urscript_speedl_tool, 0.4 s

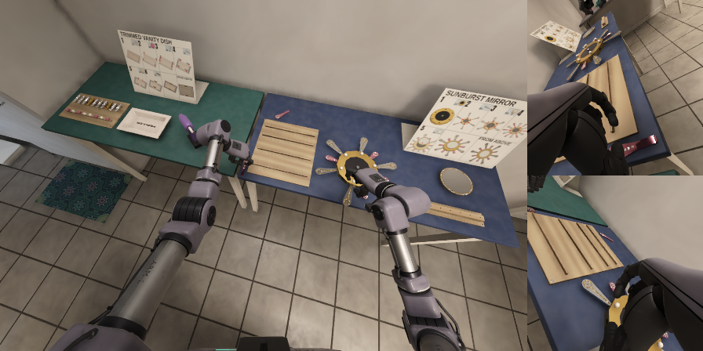R 350 652 251, -4 99 13, -25 -13 96, 20, tips 16 22 108, 23 71 109, 5 43 74, -11 40 66, -27 38 60. L -101 734 391, 0 100 0, -100 0 3, 12, tips 16 -27 108, 23 -65 110, 5 -44 74, -11 -40 66, -27 -38 60. Base. Head 0 66. Camera 786, 0 91 41, 100 0 0

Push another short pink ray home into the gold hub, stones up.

speedl(in_tool([0.000, 0.000, 0.000, 0.00, 0.00, 0.00]), a=5) # right
rq_move(201) # right
set_thumb([0.000, 0.000, 0.000]) # right
set_index([0.000, 0.000, 0.000]) # right
set_middle([0.000, 0.000, 0.000]) # right
set_ring([0.000, 0.000, 0.000]) # right
set_little([0.000, 0.000, 0.000]) # right
speedl(in_tool([0.023, -0.001, 0.042, 0.00, 0.00, 0.00]), a=5) # left
rq_move(223) # left
set_thumb([0.000, 0.000, 0.000]) # left
set_index([0.000, 0.000, 0.000]) # left
set_middle([0.000, 0.000, 0.000]) # left
set_ring([0.000, 0.000, 0.000]) # left
set_little([0.000, 0.000, 0.000]) # left
set_base([0.000, 0.000, 0.000])
set_head([0.00, 0.00])
